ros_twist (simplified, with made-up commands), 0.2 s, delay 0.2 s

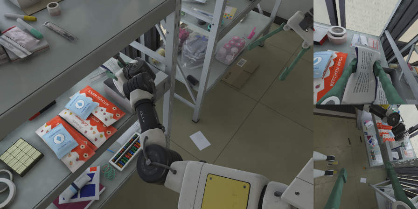R 417 -80 364, 27 49 -83, 92 10 37, 124. L 917 192 138, 83 -4 -56, 3 -99 12, 52. Camera 205 592 940, 45 -40 -80, -67 -74 0

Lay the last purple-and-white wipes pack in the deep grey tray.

right_twist: {linear: {x: 0.000, y: 0.001, z: 0.000}, angular: {x: 0.00, y: 0.00, z: 0.00}}
right_gripper: {position: 0.124}
left_twist: {linear: {x: -0.063, y: -0.006, z: -0.083}, angular: {x: -0.03, y: 0.21, z: 0.00}}
left_gripper: {position: 0.049}
